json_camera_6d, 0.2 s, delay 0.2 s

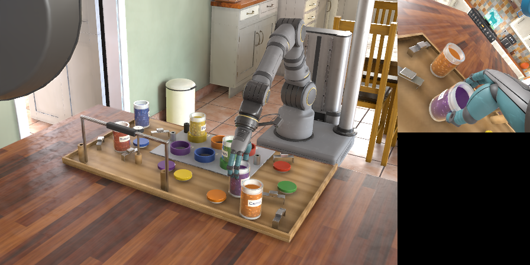R 111 103 1262, -2 91 42, -51 35 -78, 50, tips 13 7 105, 20 69 106, 6 69 105. Base. Camera 705, 2 -91 -42
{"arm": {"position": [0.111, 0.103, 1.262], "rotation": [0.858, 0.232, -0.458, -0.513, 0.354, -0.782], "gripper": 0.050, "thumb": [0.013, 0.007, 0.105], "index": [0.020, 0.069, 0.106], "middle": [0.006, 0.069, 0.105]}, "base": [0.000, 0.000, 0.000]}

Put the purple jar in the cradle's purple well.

{"arm": {"position": [0.081, 0.055, 1.287], "rotation": [0.805, 0.266, -0.530, -0.593, 0.331, -0.734], "gripper": 0.034, "thumb": [0.014, 0.032, 0.101], "index": [0.019, 0.055, 0.104], "middle": [0.005, 0.056, 0.102]}, "base": [0.000, 0.000, 0.000]}
